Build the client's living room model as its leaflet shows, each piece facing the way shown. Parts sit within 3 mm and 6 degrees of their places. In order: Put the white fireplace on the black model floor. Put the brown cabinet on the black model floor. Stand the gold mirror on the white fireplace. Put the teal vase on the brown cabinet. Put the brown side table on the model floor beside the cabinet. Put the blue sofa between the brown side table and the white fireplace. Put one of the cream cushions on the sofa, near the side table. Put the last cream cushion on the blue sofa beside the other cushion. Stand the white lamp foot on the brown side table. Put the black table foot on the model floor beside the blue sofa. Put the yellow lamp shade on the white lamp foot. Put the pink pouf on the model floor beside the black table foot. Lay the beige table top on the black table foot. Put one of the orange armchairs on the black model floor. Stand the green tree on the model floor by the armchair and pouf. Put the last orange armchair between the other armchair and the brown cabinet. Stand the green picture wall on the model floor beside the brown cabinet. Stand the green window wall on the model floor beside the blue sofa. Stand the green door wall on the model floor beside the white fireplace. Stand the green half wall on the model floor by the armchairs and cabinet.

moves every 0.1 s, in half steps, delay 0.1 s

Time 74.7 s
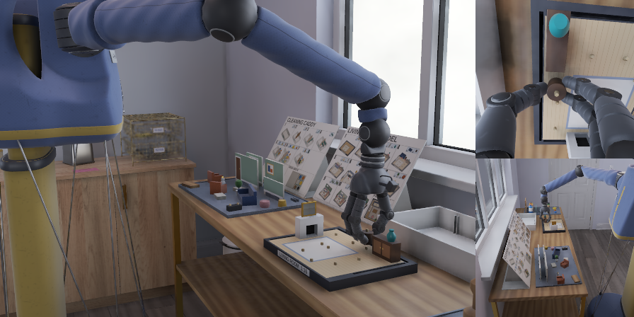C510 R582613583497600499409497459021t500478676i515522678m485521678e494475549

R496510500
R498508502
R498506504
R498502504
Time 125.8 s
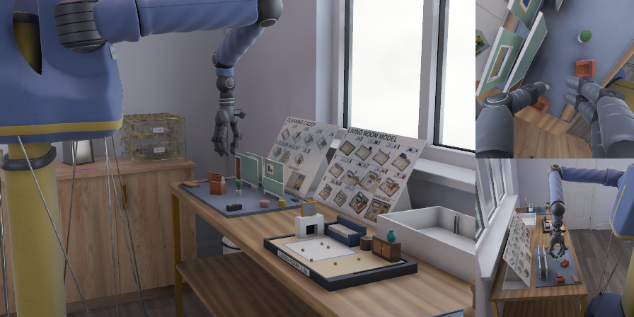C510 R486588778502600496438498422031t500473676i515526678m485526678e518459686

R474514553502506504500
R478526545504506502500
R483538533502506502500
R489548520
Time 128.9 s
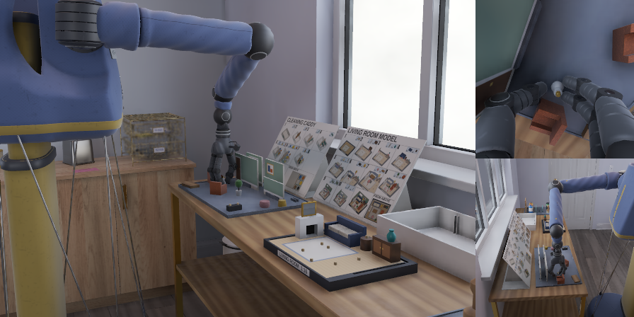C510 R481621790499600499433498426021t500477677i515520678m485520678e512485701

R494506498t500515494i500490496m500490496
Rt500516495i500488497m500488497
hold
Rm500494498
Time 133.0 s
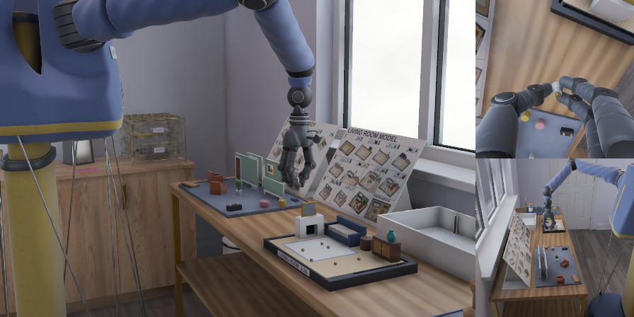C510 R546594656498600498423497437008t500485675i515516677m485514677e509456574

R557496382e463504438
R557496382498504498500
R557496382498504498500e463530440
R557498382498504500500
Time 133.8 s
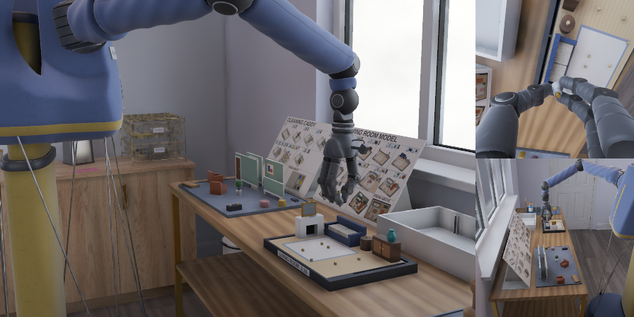C510 R569594608497600498419497442008t500485675i515516677m485514677e494460550

R524500447
R524502449498502500500e502502502
R524504449
R526506451498502498500
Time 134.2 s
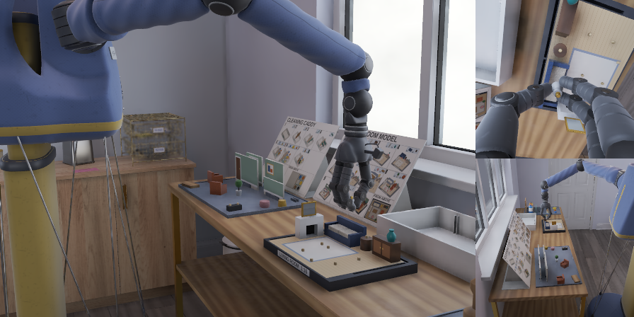C510 R575595596497600498418496443008t500485675i515516677m485514677e493461549

R522516451
R520522455500502498500
R516530465e504540500
R509538476e508546506
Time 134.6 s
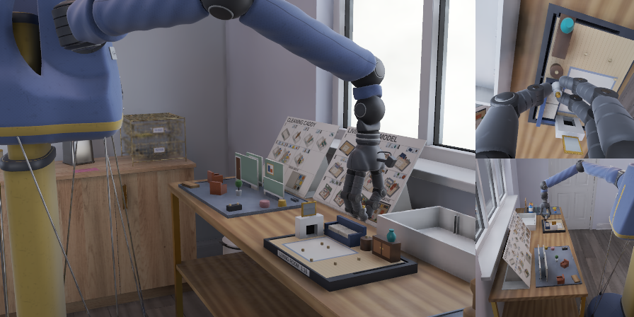C510 R580599585497600498417496444008t500485675i515516677m485514677e493463549

R505532486e508532506
Re506518506
R498496502
R496494504
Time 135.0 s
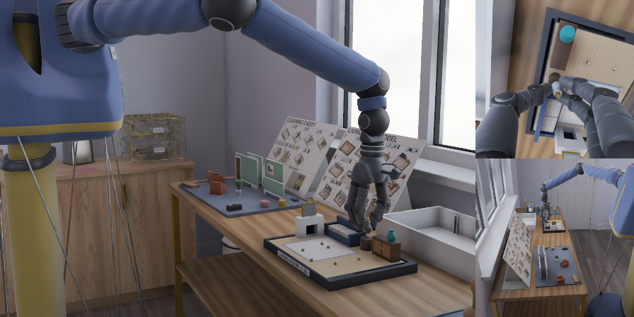C510 R582605582497600498417496444008t500485675i515516677m485514677e493469549

Rm500493498
hold
hold
hold
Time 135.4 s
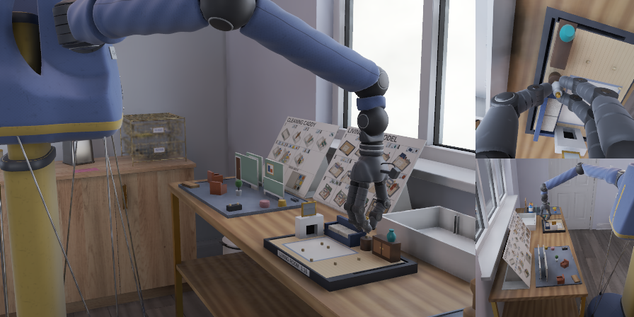C510 R582605583498600498417497444008t500485675i515516677m485514677e493469548

hold
R498498504500500502500
R498502506
R498508506498500502500
R498508502
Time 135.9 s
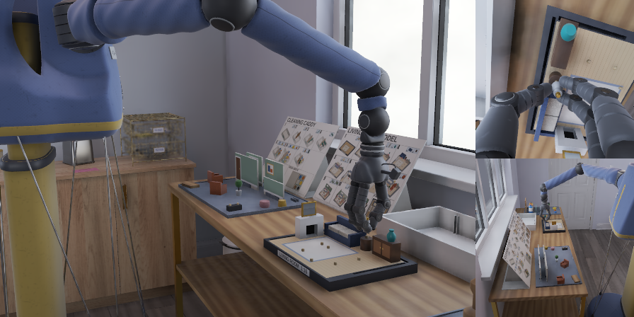C510 R582605583497600498417496444008t500485675i515516677m485514677e494469549

R496508500
R496508500
R496508500
R498508502
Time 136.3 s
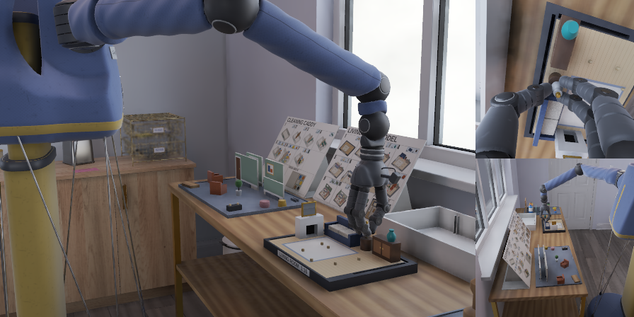C510 R582608583496600497417495444008t500485675i515516677m485514677e495470550

hold
hold
hold
Rt500508497i500491497m500494498
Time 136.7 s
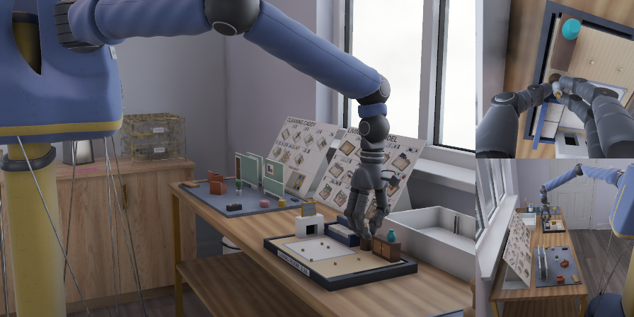C510 R582609583496600497417495444008t500485675i515516677m485514677e495471551

Rt500503499i500497499m500498499
Rt500499500i500501500m500501500
Rt500498500i500502500m500502500
Rt500497500i500503500m500503500
Rt500496500i500504500m500505500
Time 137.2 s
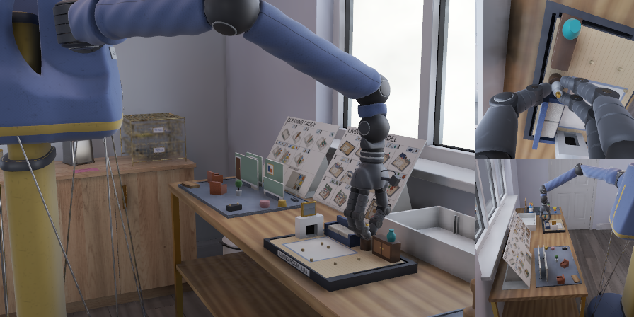C510 R582609583496600497417495444012t500483675i515519677m485515677e495471551

Rt500492500i500507500m500510500
Rt500493501m500508500
Ri500503500
Ri500501501m500502501
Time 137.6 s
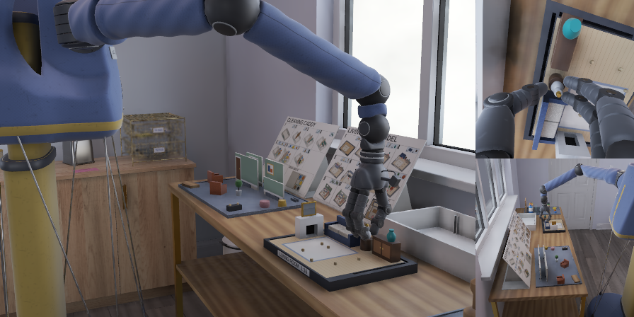C510 R582610583496600497417495444027t500475676i515525677m485524677e495471551

R498492502t500499501
R498472502
R498450502t500498500i500501500m500501500
R496432502500502500500t500498500
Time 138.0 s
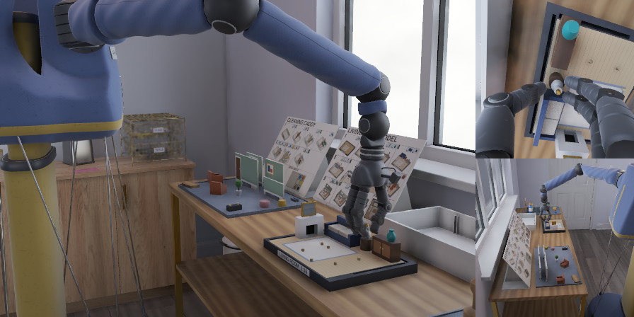C510 R582606583496600497417495444029t500474677i515525678m485525678e495470550

R488424509500504500500
R468422539500516500500
R445430570500528502500e488476489
R426452591500538502500e490484492
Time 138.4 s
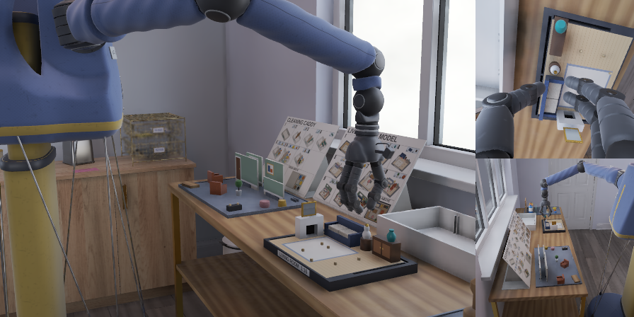C510 R578591588497600498413496451031t500472677i515526678m485526678e491464546

R418472603500542502500
R413490606500544502500
R413496606500546502500
R413500606502546502500e508512506
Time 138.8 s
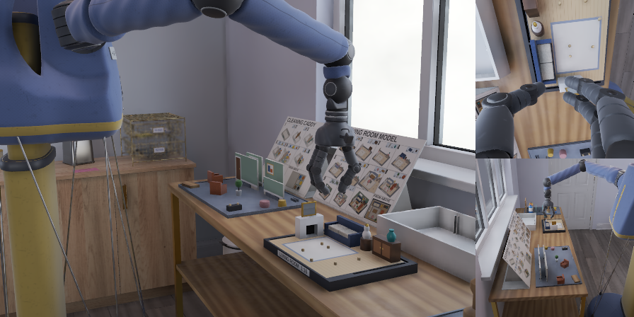C510 R561586610496600498402496480032t500472677i515526678m485526678e488462543

R413500606502546500500e512510511
R413498608502544500500e519508521
R411500608502544502500
R413500608502546502500
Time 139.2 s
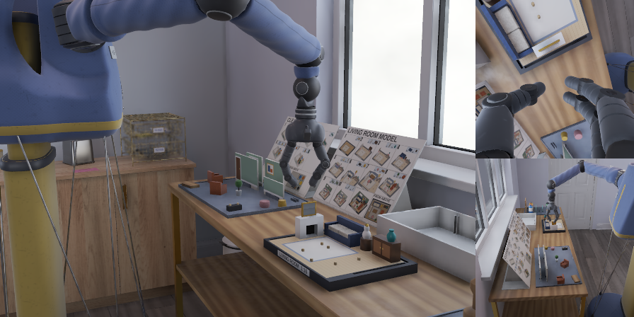C510 R543586632497600500401497513032t500472677i515526678m485526678e491463546

R413500606502546502500
R413498608500544502500e540512550
R411500606500544502500e544504558
R415498606502544500500e545480566
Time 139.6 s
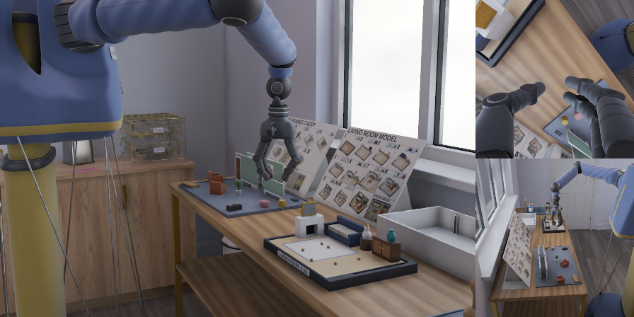C510 R525586655497600501411497545032t500472677i515526678m485526678e498466555

R420498599502542500500e545478572
R432496581500534502500
R447500562500526502500
R458504550502522500500
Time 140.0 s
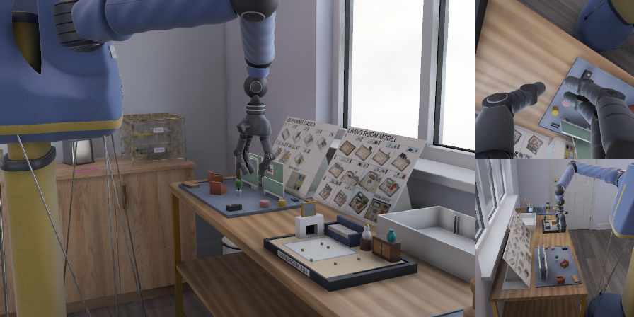C510 R510586674498600502427497568032t500472677i515526678m485526678e508463571

R460506546502520500500
R460510546500518500500
R462514546500518500500e520518543
R464522546500518500500e520520543
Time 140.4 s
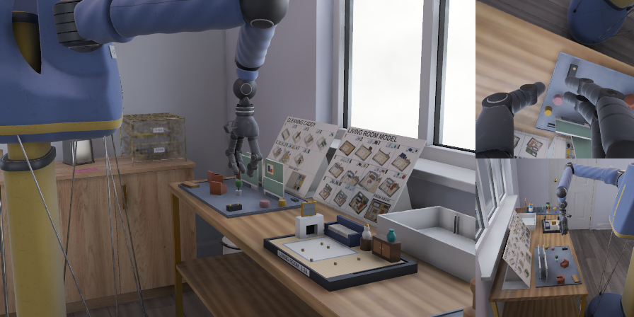C510 R502589684498600502438497578032t500472677i515526678m485526678e514466581

R466528541500516500500e516526539
R470536535500514500500e515534533
R473546527502512500500e511540524
R481546523502510500500e507538518
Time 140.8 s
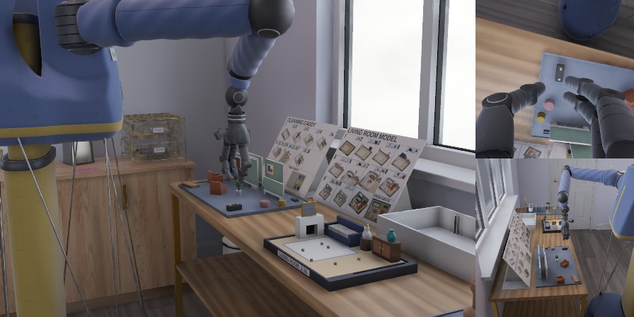C510 R496596692498600502448497585032t500472677i515526678m485526678e518471591

R483556517500506500500
R491550512
R494546506500502500500
R496526502
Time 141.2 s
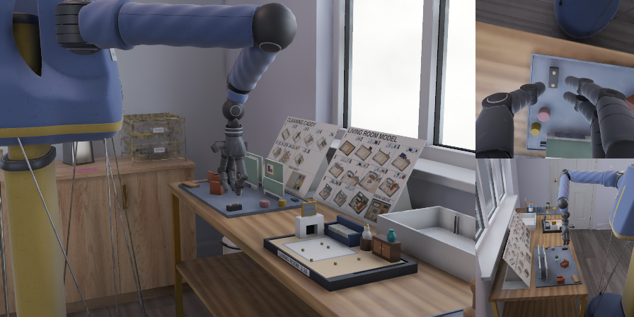C510 R493607695498600502451497587032t500472677i515526678m485526678e520480597

hold
R498498502
hold
hold
hold
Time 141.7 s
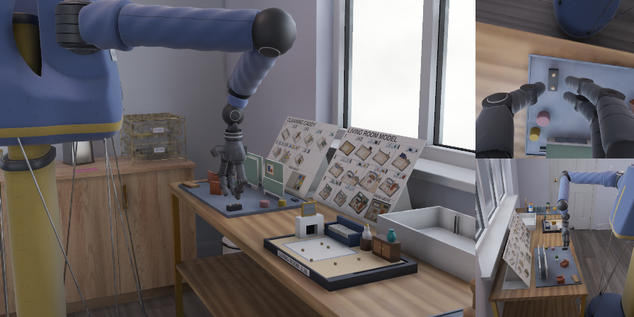C510 R493610695498600503451497587032t500472677i515526678m485526678e520483597

R500514500
R500532498
R498540498
R498538500
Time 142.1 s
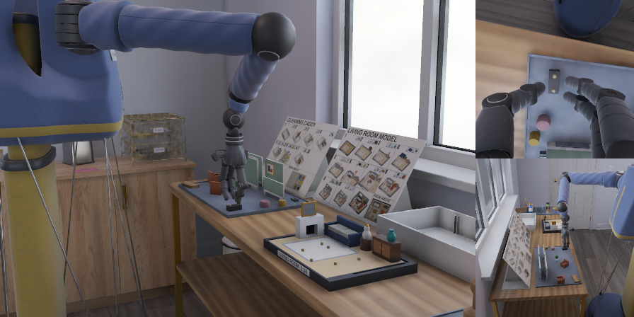C510 R494614694498600503452497587032t500472677i515526678m485526678e520485597

R498532502
R496524502
R496512500
R498502500
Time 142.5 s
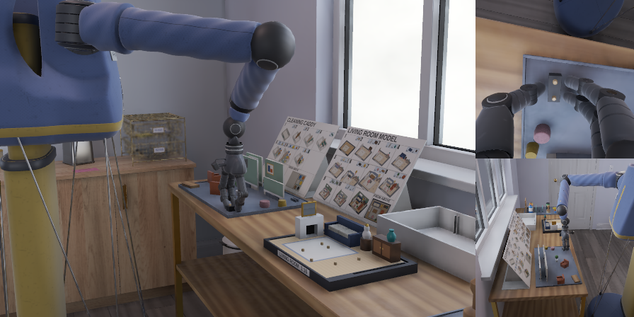C510 R494621694498600503452497587031t500473676i515526678m485526678e519491597

R498502502502500500500t500504501i500495500m500495500
hold
Rt500504500i500495500m500495500
Rt500506500i500495500m500495500
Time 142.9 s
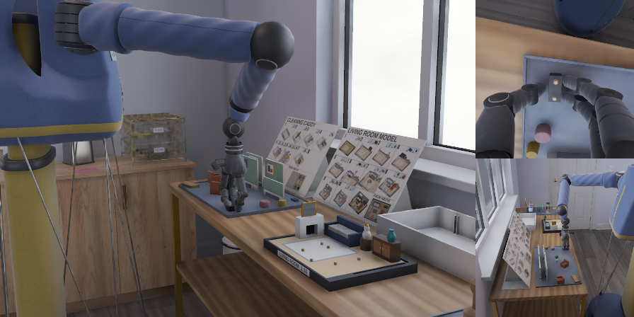C510 R494621694499600503452497587026t500474677i515523678m485522678e519491597

Ri500495500m500496500
Rt500505500
Rt500503499i500498499m500498499
R496504502t500509497i500495498m500494498
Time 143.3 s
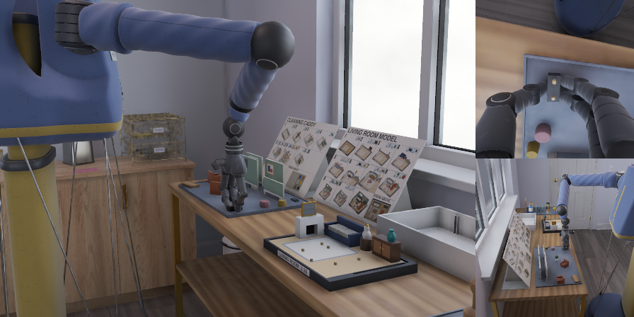C510 R494621694499600503452497587020t500476677i515519678m485519678e519491597

Rt500514494i500491496m500491496
Rt500515494i500491496m500490496
R496496502i500490497
R496484502i500490497m500490497e498486492
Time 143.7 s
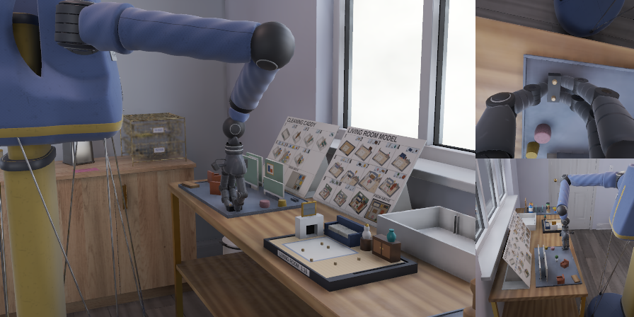C510 R494621694499600503451497587017t500478676i515518677m485518677e519491597

R498476502
R498470502
R496478500
hold
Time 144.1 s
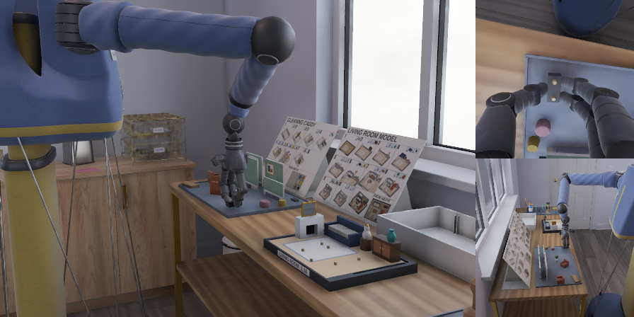C510 R493616694498600504451496587017t500478676i515518678m485518678e519488596

R500496502
hold
hold
R498470500
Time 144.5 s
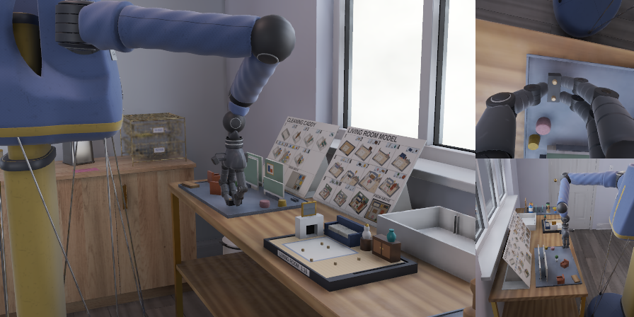C510 R494616694498600503451496587017t500478676i515518678m485518678e519487596

R500440496
R507410486500494500500
R515396471500486500500e486422451
R530398445500476502500
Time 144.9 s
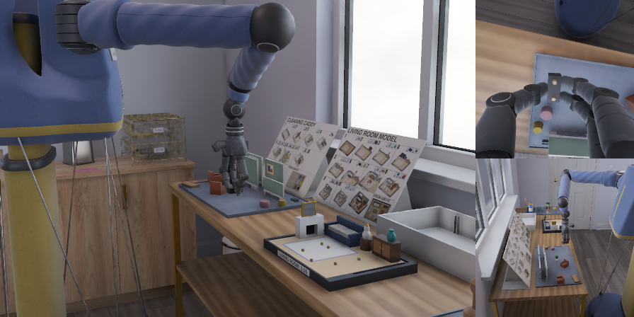C510 R495602692499600504449496586017t500478676i515518678m485518678e519480593

R543416424498468502500
R554444404498462502500
R563470395500458502500e439470391
R565488389500454500500
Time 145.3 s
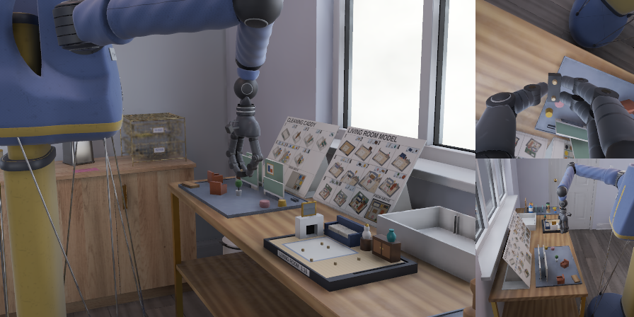C510 R505587674497600503429496571017t500479676i515518678m485518678e510466574

R565494391500454500500
R563496391498454500500
R563496391498454500500e443496427
R563498391500456500500e445492436
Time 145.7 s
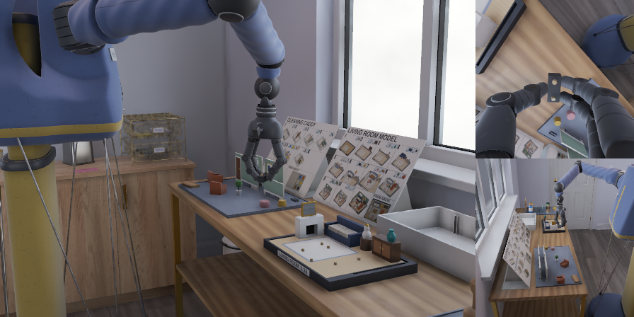C510 R519586650495600503410495543017t500478676i515518678m485518678e497464553

R563498391500456500500e448498442
R563496391498454498500e456498454
R563498393498454498500e462496462
R556498404498460498500
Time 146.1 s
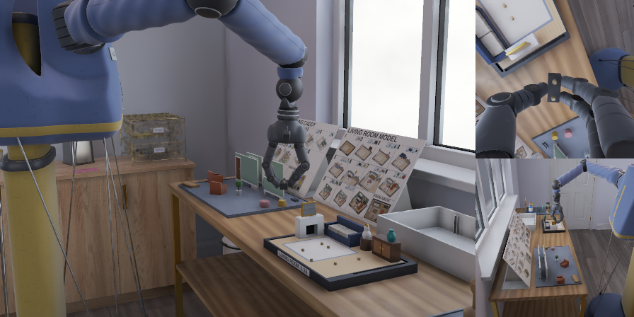C510 R533586626494600502401494510017t500479676i515518678m485518678e485462541

R548496418498466500500
R539498434498472500500
R530500447498476498500
R526504455498480498500
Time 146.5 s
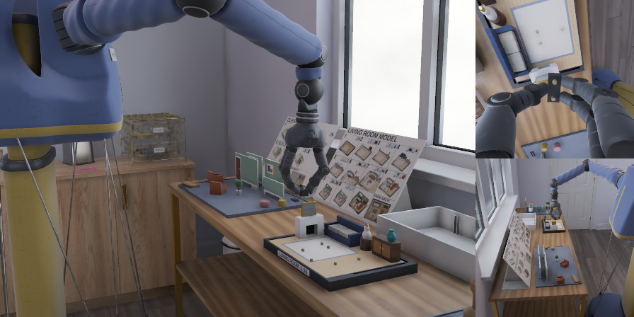C510 R543587609493600500401494486017t500479676i515518678m485518678e480462535

R526508455500480498500e496498498
R526516455500480500500e500502500
R524520457498482500500
R520530461498484498500
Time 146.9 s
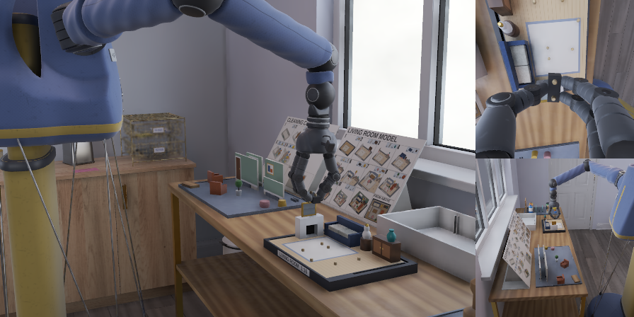C510 R549590599493600500404494472017t500479676i515518678m485518678e478462534

R518536465500486498500
R515540471500488498500t500513496i500489496m500489496
R511544476498490498500
R509548484498492498500
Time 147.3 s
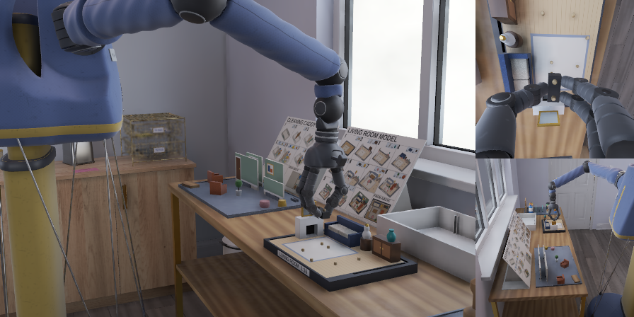C510 R553598591494600499408494462017t500478676i515518678m485518678e479465534

R504552490500494500500e517520515
R502550494e515518513
R498544498
R498524500
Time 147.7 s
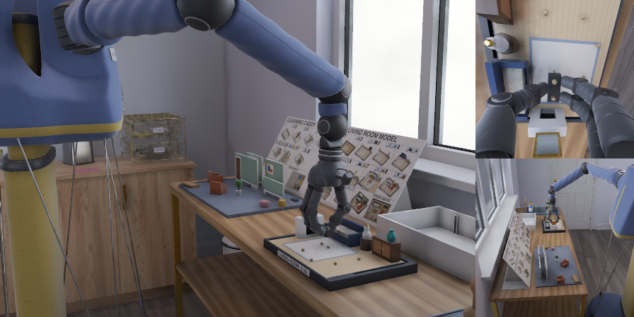C510 R555610589493600498409493459017t500479676i515518678m485518678e482469537

hold
R498496502
hold
hold
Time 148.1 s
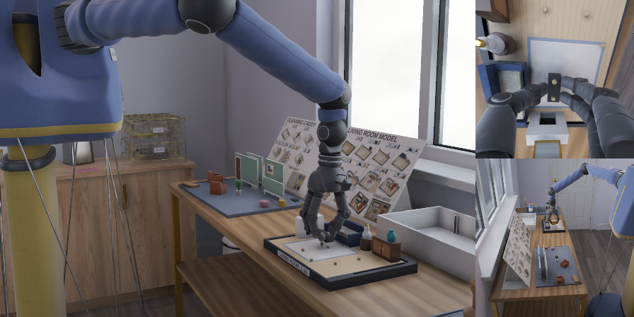C510 R555612589494600498409494459017t500479676i515518678m485518678e483470537

R498504500498500498500
R498512500
R496514500
R498510502498500500500
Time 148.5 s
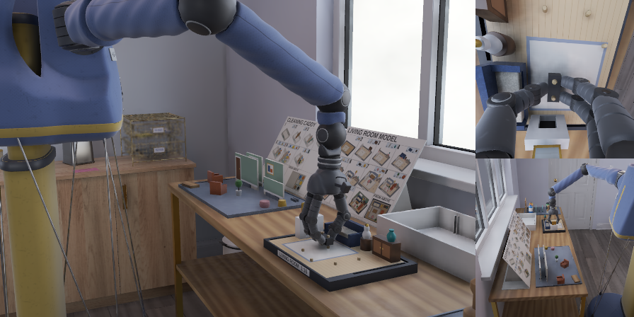C510 R555614588495600498409494459017t500479676i515518678m485518678e483471538

R498508502t500512496m500490496
R498508502
hold
hold
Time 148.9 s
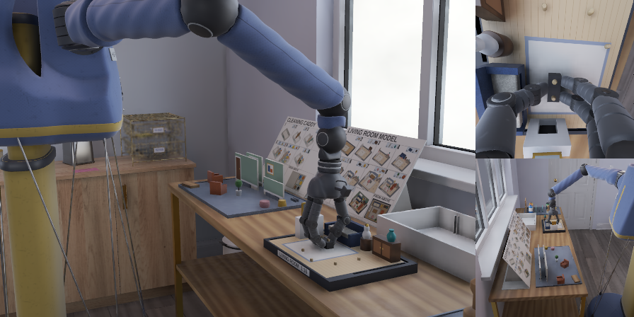C510 R555616588495600497409494459017t500479676i515518678m485518678e484472539

Rt500509497i500492497m500492497
Rt500503499i500497499m500497499
Rt500499500i500501500m500501500
Rt500498500i500502500m500502500
Rt500496500i500503500m500503500
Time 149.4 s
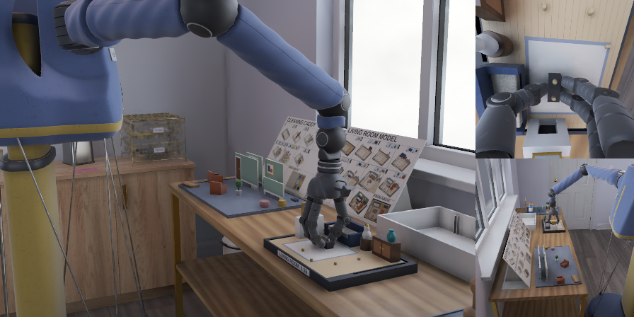C510 R555616588495600497409494459018t500478676i515519678m485519678e484472538

Rm500503500
Rt500496501i500502500
Rt500496501
R498496502t500495501
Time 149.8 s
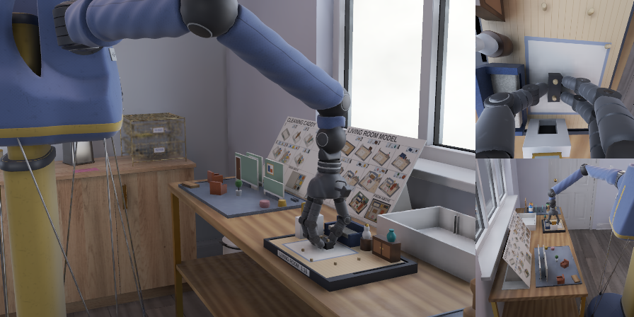C510 R555617588495600497409494459023t500477675i515522678m485522678e484472538

R498476502
R498450502t500492501i500505500m500504500
R498420502i500508500m500507500
R496400506500502500500t500496500m500507500e483462485
